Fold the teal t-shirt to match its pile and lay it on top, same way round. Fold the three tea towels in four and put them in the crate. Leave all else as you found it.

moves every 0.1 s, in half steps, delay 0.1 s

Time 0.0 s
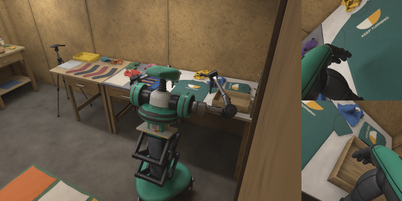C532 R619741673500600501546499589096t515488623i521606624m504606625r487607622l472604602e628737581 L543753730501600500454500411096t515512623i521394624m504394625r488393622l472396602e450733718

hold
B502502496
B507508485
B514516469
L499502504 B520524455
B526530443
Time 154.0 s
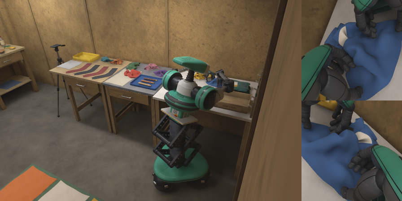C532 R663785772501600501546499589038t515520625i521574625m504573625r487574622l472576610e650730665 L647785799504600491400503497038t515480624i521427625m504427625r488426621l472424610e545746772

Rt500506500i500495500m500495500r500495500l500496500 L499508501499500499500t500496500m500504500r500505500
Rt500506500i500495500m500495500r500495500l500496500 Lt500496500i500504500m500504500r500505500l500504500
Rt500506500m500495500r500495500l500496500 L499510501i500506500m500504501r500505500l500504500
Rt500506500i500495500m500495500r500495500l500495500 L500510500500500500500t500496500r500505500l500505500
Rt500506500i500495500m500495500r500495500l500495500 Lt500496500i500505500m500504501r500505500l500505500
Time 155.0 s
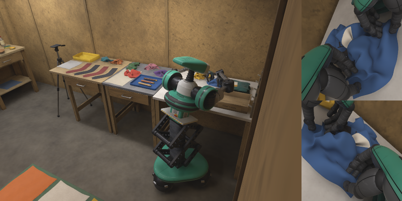C532 R662785772501600501546499589010t515534625i521559626m504558625r488558622l472561610e650730665 L647785799506599491400505497015t515471624i522441626m504441625r488442622l472439610e544747772

Rt500501500i500494500m500495500r500495500l501494500 Lt500495500i499507499m500504500r500505500l501507500
Ri500493500m500494500r500495500l501494500 Lt500495500i500506500m500504501r500505500l500507499
Ri500493499m500494499r500495500l500494500 Lt500494500i500506500m500504501r500505500l500506499
Ri500492498m500494499r500494500l500494499 Lt500492499i500508498m500505500r500505500l500505500
R500510500t500503499i500496499m500499499 Lt500492499m500505500r500505500
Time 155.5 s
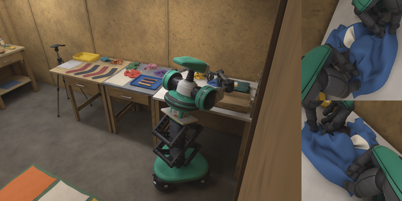C532 R663785772501600502546498589003t515533625i521552626m504551626r487551622l472552610e650730665 L647785799506599491400505497005t515467625i521447626m504446626r488449622l472449609e544746772

Rt501515496i499491497m500497499 Lt500495499m500505500
Rt502526490i498486494m501495497 Lt500496499i500501500m500505500
Rt504534485i498481491m501492496 Lt501489497i499504499m500501499
Ri499481491 Lt503476492i499510496m500503497
Lt504466486i498516492m500506496
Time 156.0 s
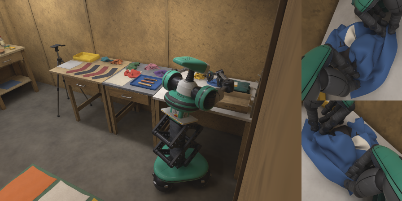C532 R662785772501600501546498589000t515536624i520551626m505550625r487548622l472549609e650730665 L647785799506599492400505497001t514466625i521451625m504450625r488453622l472451610e544746772

L499510501t505465484i497518491m500508496
Lt505466484
Rm500491495 Li497519491
Lm502508496
hold
Lt506468485
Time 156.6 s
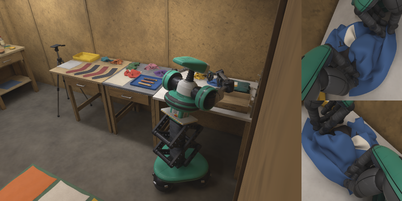C532 R663785772501600501546498589000t515536624i521551626m504550625r487548622l472549609e650730665 L647785799505599491400505497000t513462624i522451625m504450625r488453622l472451610e544746772

hold
R500502500 L499504504
R501490499501502501500 L497490503
R501470499504506501500 L496470504500498500500
R500444494507508501500 L492444503500496497500
R496428490508508500500 L489428503501496496500
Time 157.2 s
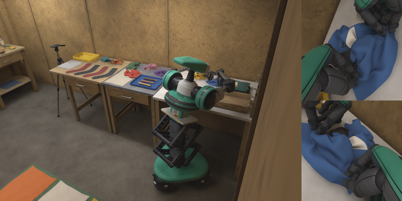C532 R663780772500600504549497587000t515536624i521551626m504551625r487548622l472549609e652727663 L646780800506599491400505496000t513461624i522451625m504449625r488453622l472451610e543745773

R497426489510508499500 L486424503501494496500
R494428492508506497500e511462480 L486428506499492496500
R494428492508508497500e508458483 L484428504499492493500
R491428492508508497500 L483428503500490492500
R490428490510508496500 L482428501501490490500
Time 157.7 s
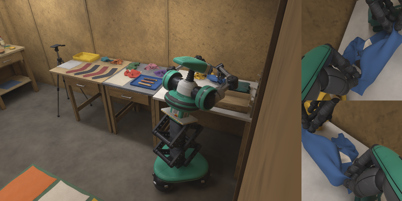C532 R661761770503599512555488583000t515536624i521552626m504551625r487548622l472549609e656718658 L643761801512599492401511489000t513461624i522451625m504449625r488453622l472451610e538739774

R490428490510508496500 L480428500501488490500
R490428490510508496500 L479430499503488489500e467478504
R489428489510506496500 L477428500501488487500
R486430489508504494500 L476430501501488487500
R486430489508504494500e499466484 L475432500503490489500
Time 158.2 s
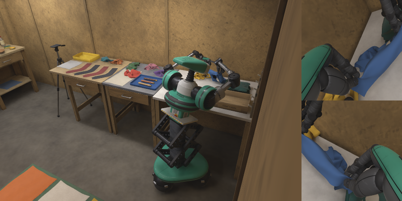C532 R658743768508597521558478578000t515537624i522552626m504551625r487548622l472549609e656710654 L638742801523597495405522479000t513461624i522451625m504449625r488453622l472451610e530735775

R489430489508502494500e497464486 L475432500504492490500
R487432487508502494500e497466486 L473432501504492490500
R487432487508502494500 L470432501503492492500
R483434486508500494500 L467434502503492492500
R483432486507500493500 L466434500504492490500
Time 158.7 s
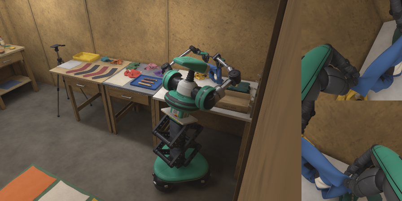C532 R654725766513595529558469575000t516537624i522553626m504551625r487547622l472549609e655702651 L632725800532595500409531473000t513461624i522450626m504449625r488453622l472451610e525731775

R482434484507500493500 L466434500504492490500
R480434486507502493500e490468490 L463434500504494490500e475480497
R477434486508502494500e489468492 L462434499504494493500
R475434486508500494500e489468489 L458434497506492491500
R475436486506500494500 L458436497506492491500
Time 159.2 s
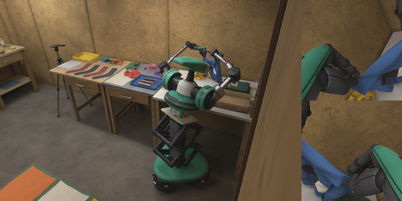C532 R647709764518591536556460573000t516537624i522553627m504551625r487547622l472549609e653695649 L624708798540591505414540469000t513460624i522449626m504449625r488453622l472451610e519727774

R475436486506500494500 L456438496506494491500
R472436486507500493500 L456438496506494491500
R469436486508500491500 L455438494506494491500
R467436485507500493500 L452436492506494491500
R465436485507500493500 L449438492506496491500
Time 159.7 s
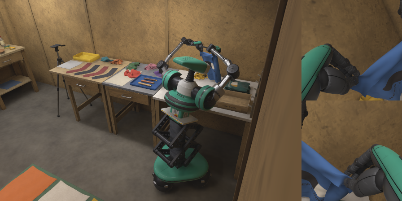C532 R638693761522588543553452570000t516537624i522554627m504551625r487547622l472549609e648688649 L614692795548587510419548466000t514459624i522448626m504449626r488453622l472451610e514724773

R467442487507500493500e479470493 L455444492506496494500
R475454489504498493500m501490495 L463456494504496496500
R486470492 L476470499503498497500
R497486494501500499500 L486486503
L494496506
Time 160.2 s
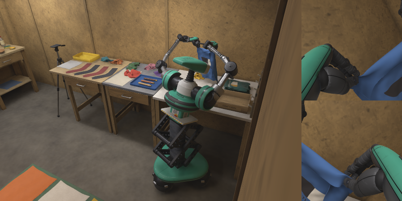C532 R632683760525585546550448569000t516538624i522553627m505552626r487547622l472549609e645683648 L607682792551585514422553466000t515459624i522448626m504449626r488453622l472451610e512722772

hold
R506500497
hold
hold
hold
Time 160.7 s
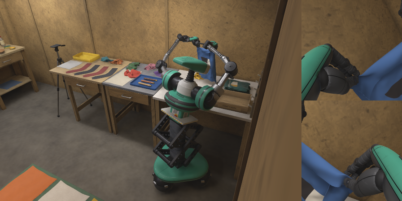C532 R632683760525585547550447568000t516538624i522553627m505552626r487547622l472549609e645683648 L607682792551585514422553466000t515458624i522447626m504449626r488453622l472451610e512722772

hold
Lt504472486
hold
hold
hold
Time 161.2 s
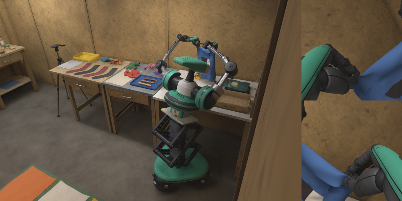C532 R632683760525585547550447568000t516538624i522554627m505552626r487547622l472549609e645683648 L607682793551585514422553466000t515458624i522447626m504449626r488453622l472451610e512722772

hold
hold
hold
hold
hold
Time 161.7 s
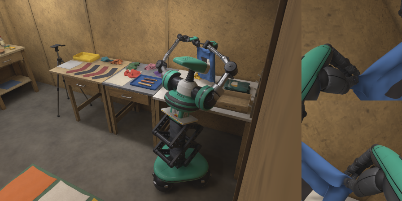C532 R632683760525585547550447568000t516538624i522553627m505552626r487547622l472549609e645683648 L607682792551585514422553466000t515457623i522447627m504449626r488453622l472451610e512722772

hold
hold
hold
hold
hold
